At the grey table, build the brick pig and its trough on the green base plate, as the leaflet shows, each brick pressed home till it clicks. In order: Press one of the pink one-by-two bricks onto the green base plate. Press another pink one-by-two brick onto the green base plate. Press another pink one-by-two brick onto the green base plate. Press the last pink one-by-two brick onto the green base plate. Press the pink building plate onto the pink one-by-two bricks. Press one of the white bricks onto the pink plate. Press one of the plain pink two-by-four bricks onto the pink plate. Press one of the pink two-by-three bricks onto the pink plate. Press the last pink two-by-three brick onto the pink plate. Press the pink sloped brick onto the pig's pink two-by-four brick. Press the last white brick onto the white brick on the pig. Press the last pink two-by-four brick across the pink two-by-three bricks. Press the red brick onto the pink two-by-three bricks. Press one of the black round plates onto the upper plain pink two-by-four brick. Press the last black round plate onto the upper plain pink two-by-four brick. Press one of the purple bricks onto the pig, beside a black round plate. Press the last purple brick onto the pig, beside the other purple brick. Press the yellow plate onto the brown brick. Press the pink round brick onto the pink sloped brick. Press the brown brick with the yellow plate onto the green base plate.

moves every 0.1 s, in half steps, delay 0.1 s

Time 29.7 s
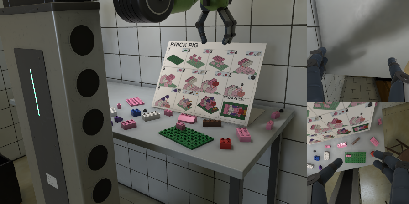C518 R550520477504600500565497424066t500458646i512541647m488541647e495490412 L408545623500600500438500421126t500575645i512426647m488426647e422473551

R622588454499590503500
R603618465500588500500
R590634475501588497500
R578646483501584497500
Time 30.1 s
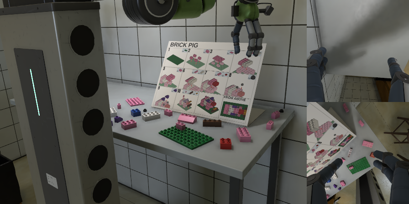C518 R570532471500600497520497402066t500458646i512541647m488541647e497491418 L408545622500600500438500421126t500575645i512426647m488426647e422473551

R571650487501582497500
R566654489501576497500
R562652491501572497500
R556640492500562496500
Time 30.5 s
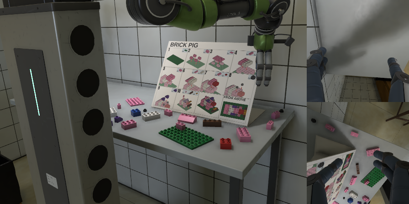C518 R582555469498600498474498403066t500458646i512541647m488541647e499492420 L408545622500600500438500421126t500575645i512426647m488426647e422473551

R549624492500550496500
R537594494500536496500
R524566495499524498500
R514538496499514498500
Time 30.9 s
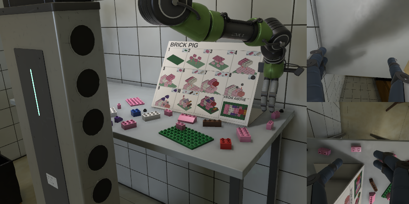C518 R591575468498600499446498416066t500458646i512541647m488541647e506492423 L408545622500600500438500421126t500575645i512426647m488426647e422473551

hold
hold
hold
hold
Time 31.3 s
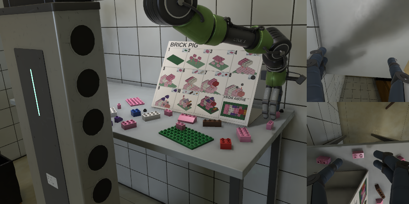C518 R593580468499600498441498419066t500458646i512541647m488541647e509492424 L408545622500600500438500421126t500575645i512426647m488426647e422473551

R499506498t500505500i500495500m500495500
R499516498
R499530498t500505500i500495500m500495500
R498540496t500505500i500495500m500495500
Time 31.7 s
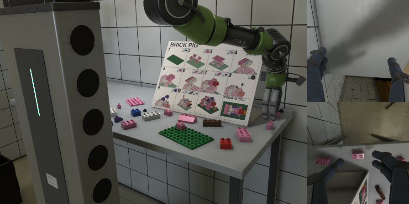C518 R593581468499600498441498419059t500462646i512538647m488537647e509493424 L408545622500600500438500421126t500575645i512426647m488426647e422473551

R500542496t500505500i500495500m500495500
R500540496t500505500i500495500m500495500
R501532497t500505500i500495500m500495500
R501524497t500505500i500495500m500495500
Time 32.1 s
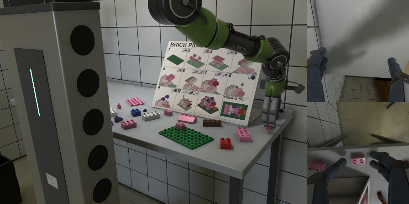C518 R593588468499600498441498419048t500467646i512532647m488532647e511493425 L408545622500600500438500421126t500575645i512426647m488426647e422473551

R499516498t500506500i500494500m500495500
Rt500506500i500494500m500494500
Rt500506500i500494500m500494500
Rt500506500i500494500m500494500
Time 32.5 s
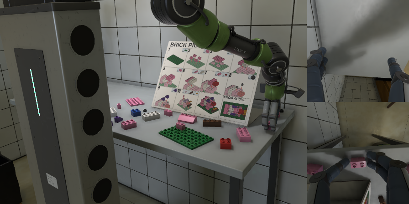C518 R593591468499600498441498419035t500474646i512526647m488526647e513493426 L408545622500600500438500421126t500575645i512426647m488426647e422473551

Rt500506500i500494500m500494500
Rt500506500i500494500m500494500
Rt500500499i500494500m500499500
Ri500494500
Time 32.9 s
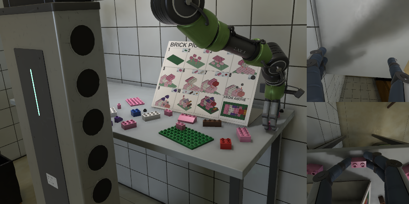C518 R593591468499600498441498419025t500478646i512519647m488523648e513493426 L408545622500600500438500421126t500575645i512426647m488426647e422473551

Ri500494500
Ri500494500m500499499
Ri500494500
Rt500499500i500494499
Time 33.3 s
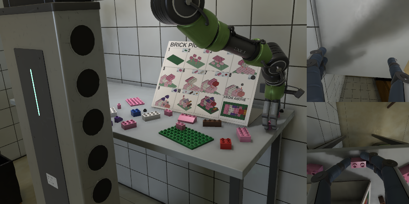C518 R593591468499600498441498419024t500477645i512512647m488523647e513493426 L408545622500600500438500421126t500575645i512426647m488426647e422473551

Ri500494499
Ri500494500
Rt500505499i500497499m500496499
Rt500510497i500495497m500492498
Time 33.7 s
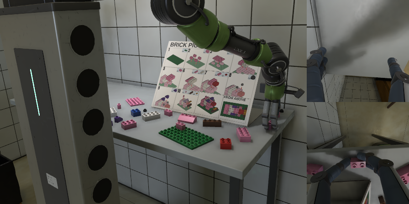C518 R593591468499600498441498419021t500476645i512506647m488523647e513493426 L408545622500600500438500421126t500575645i512426647m488426647e422473551

Rt500514496i500493496m500489497
Rt500511496m500488496
Rm500487496
Rt500509497m500485495
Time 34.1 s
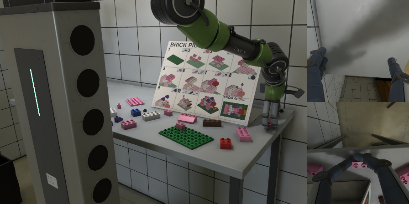C518 R593591468499600498441498419013t500481644i512499643m488524647e513493426 L408545622500600500438500421126t500575645i512426647m488426647e422473551

Rt500508498
hold
R501498497
R501488497
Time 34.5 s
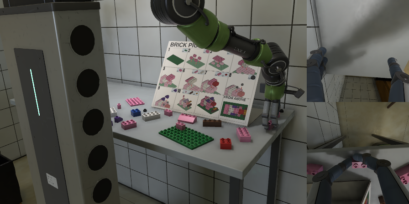C518 R593591468499600498441498419013t500481644i512499643m488523647e513493426 L408545622500600500438500421126t500575645i512426647m488426647e422473551

R501476497
R499460498500498500500
R497446499500496500500
R496422500500488500500
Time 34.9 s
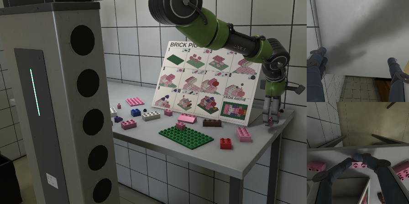C518 R593587468499600498442498419013t500481644i512499643m488523647e512493425 L408545622500600500438500421126t500575645i512426647m488426647e422473551

R492398502500478500500
R482374509501468502500
R466362516499460503500
R438374533499454503500
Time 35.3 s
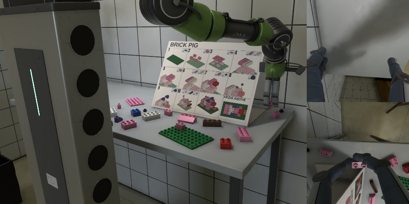C518 R591570469499600498452498412013t500481644i512499643m488523647e506492423 L408545622500600500438500421126t500575645i512426647m488426647e422473551

R409396547499448503500
R381434558499444503500
R363466562499442503500
R348488554497440504500
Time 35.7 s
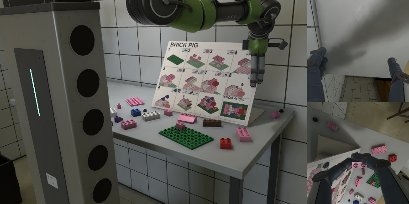C518 R577554476500600497478497402013t500481644i512498643m488523647e499492419 L408545622500600500438500421126t500575645i512426647m488426647e422473551

R340498540497440504500
R336504522499438503500
R335510507499438503500
R337526501499438503500
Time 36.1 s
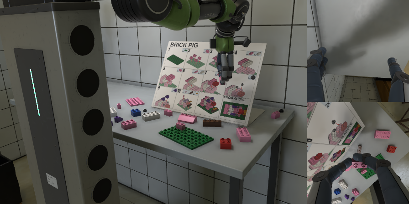C518 R552554482500600495511495401013t500481644i512498643m488523647e493489408 L408545622500600500438500421126t500575645i512426647m488426647e422473551

R342544501499440503500
R348564505499442503500
R357580510499444503500
R363594514499446503500
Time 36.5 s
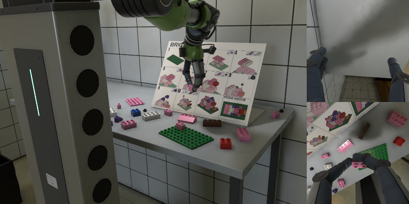C518 R527560483502600494543494410013t500481644i512498643m488523647e495486396 L407545622500600500438500421126t500575645i512426647m488426647e422473551

R371602517498450501500
R384600517500456500500
R402590517501464502500
R426570513501474502500
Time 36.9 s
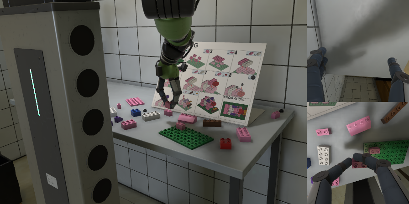C518 R507576486504600493565492425013t500481644i512498643m488523647e507488395 L408545622500600500438500421126t500575645i512426647m488426647e422472552

R449550509501484502500
R470528503501490502500
hold
R495504498
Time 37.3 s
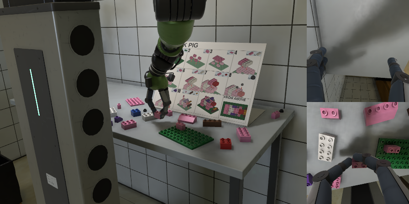C518 R499583487504600494572493431013t500481644i512498643m488523647e512489400 L408545622500600500438500421126t500575645i512426647m488426647e422473551

hold
hold
R499512498
R501522497503502501500
R501532497
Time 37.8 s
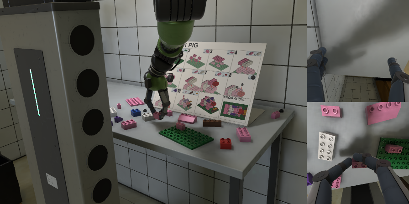C518 R499584487504600494573493432013t500481644i512498643m488523647e512489401 L408545622500600500438500421126t500575645i512426647m488426647e422473551

R501534497
R501532497
R499526498
R499516498
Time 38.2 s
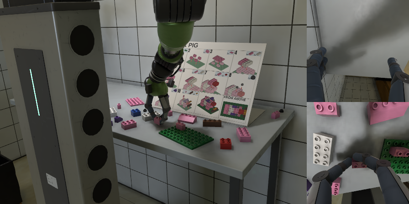C518 R499589487503600495572494431013t500481644i512498643m488523647e512490403 L408545622500600500438500421126t500575645i512426647m488426647e422473551

hold
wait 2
R501500497t500506499m500488497
R501498497t500502499m500496499
R501496497t500499500i500501500m500501500
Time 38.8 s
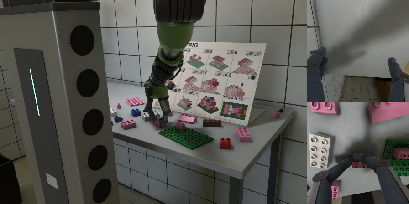C518 R499591487503600495572494431013t500481645i512498643m488523647e512490404 L408545622500600500438500421126t500575645i512426647m488426647e422472551

R501492497t500498500i500502500m500502500
R501482497t500497500i500504500m500503500
R499472498502498499500t500496500i500505501m500504500
R499468498503488501500t500487501i500524503m500511500
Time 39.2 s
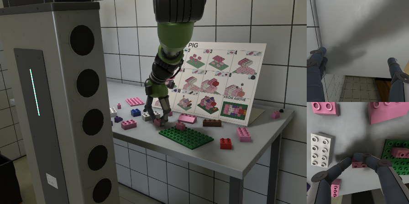C518 R499589487503600495572494431018t500478645i512501643m488526647e512490403 L408545622500600500438500421126t500575645i512426647m488426647e422473551

R498470496501476502500t500487501i500524504m500511500
R500474496501454502500t500491501i500523503m500506500
R501478497501432502500i500517501m500500499
R501482497501416502500t500499500m500498500
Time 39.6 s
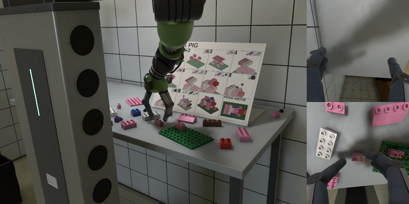C518 R499585487503600496582495443048t500466646i512525647m488536647e511490402 L408545622500600500438500421126t500575645i512426647m488426647e422473551

R499484498502406504500
R499484498502402504500i500503500
R498484496502402504500
R500484496500402504500
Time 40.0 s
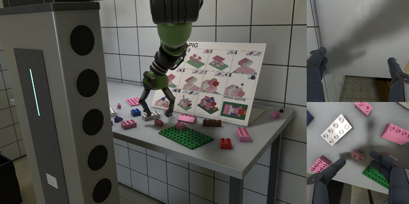C518 R499582487504600499599496491051t500465646i512533647m488534647e510491406 L408545622500600500438500421126t500575645i512426647m488426647e422473551

R499484494500402504500
R497486495499406503500
R496490491499414503500
R496494491499434503500
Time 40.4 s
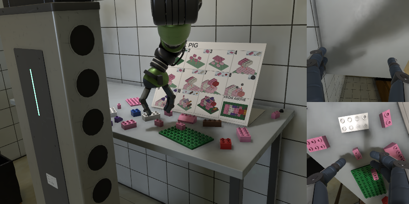C518 R499580487502600501590498543051t500465646i512534647m488534647e511492413 L408545622500600500438500421126t500575645i512426647m488426647e422473551

R498498490498454501500
R499498494498474501500
hold
hold
